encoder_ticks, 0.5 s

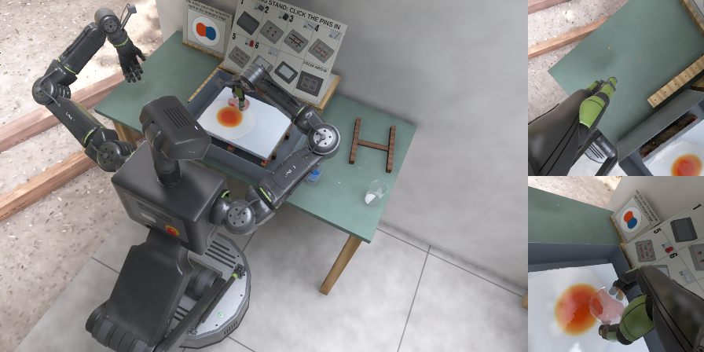R joints 118 26 -92 100 96 -64 38, 458 24 972, -2 2 -100, 74 67 0, 46, tips 16 9 125, 24 71 125, 7 70 125, -10 43 56, -22 42 51. L joints 128 77 -92 99 115 -107 119, 389 343 1012, 9 -78 -61, -14 -62 77, 28, tips 56 -103 74, 27 -143 97, 4 -150 106, -17 -145 98, -40 -123 85. Torso joints 236. Base. Camera -415 -460 2002, 51 21 -84, 46 -89 6
3386,2341,1004,3185,3142,1316,2475,46,16,9,125,24,71,125,7,70,125,-10,43,56,-22,42,51,3499,2921,1002,3178,3355,830,3398,28,56,-103,74,27,-143,97,4,-150,106,-17,-145,98,-40,-123,85,236,0,0,2048

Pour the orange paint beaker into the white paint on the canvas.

3404,2558,1002,3331,3138,1325,2575,31,16,29,123,23,64,124,6,58,120,-10,43,56,-22,42,51,3499,2920,1002,3178,3355,829,3398,28,56,-104,74,26,-143,97,4,-153,102,-18,-144,98,-39,-123,85,235,0,0,2048
